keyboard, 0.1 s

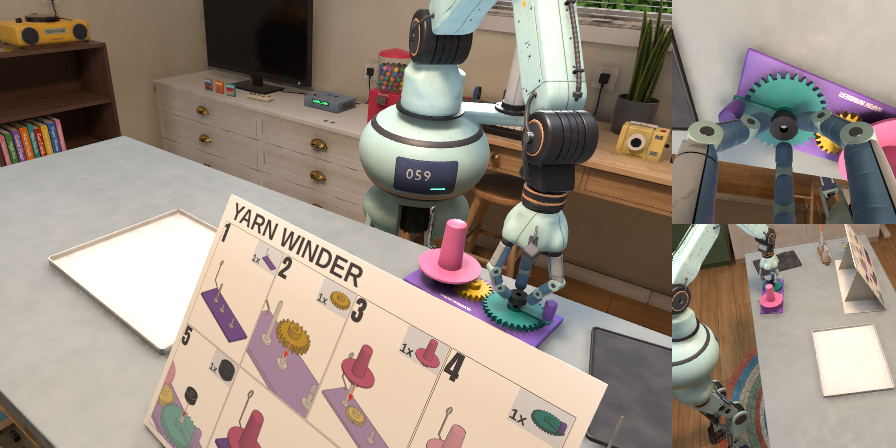R 313 455 652, 1 100 0, -59 1 81, 29, tips 0 -23 146, 20 11 146, -19 11 147. Base. Camera 515, 2 47 88, 100 -4 0

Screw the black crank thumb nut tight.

> q12 z3 index 1 1 0 middle -1 0 0
